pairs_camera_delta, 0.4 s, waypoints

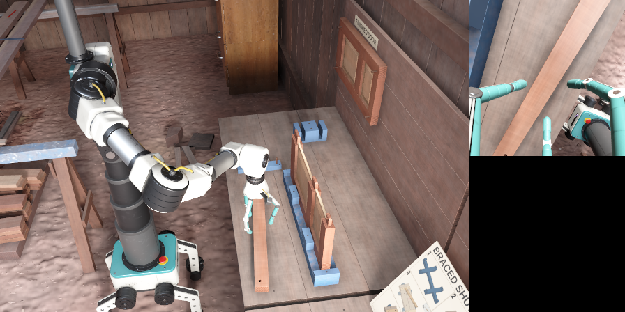R 79 234 1554, 5 78 62, -100 3 5, 81, tips 0 -47 200, 41 24 199, -41 24 199. Base. Camera 1972, -5 -78 -62

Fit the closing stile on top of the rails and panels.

position x=+2 y=+32 z=+25 rotation rx=+0.0 ry=+0.0 rz=+0.0 grip=+1 index index_x=+0 index_y=+0 index_z=+0 middle middle_x=+0 middle_y=+0 middle_z=+0 | base forward=+0 left=+0 turn_left=+0.0
